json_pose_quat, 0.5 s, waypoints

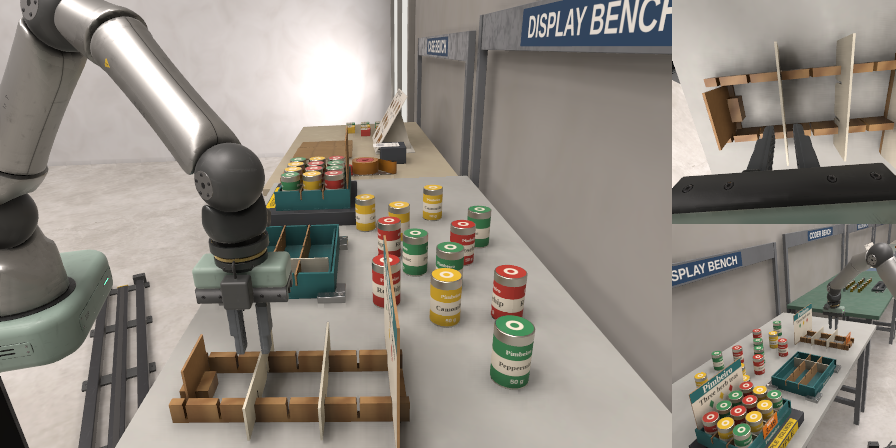R 449 -329 96, 0 0 -100, 97 -26 0, 22. Base. Camera 467 -835 449, 18 91 -36, 98 -21 -5
{"arm": {"position": [0.449, -0.329, 0.096], "rotation": [0.000, -0.793, -0.609, -0.001], "gripper": 0.022}, "base": [0.000, 0.000, 0.000]}

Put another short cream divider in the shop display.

{"arm": {"position": [0.449, -0.328, 0.051], "rotation": [0.000, -0.790, -0.613, 0.000]}}
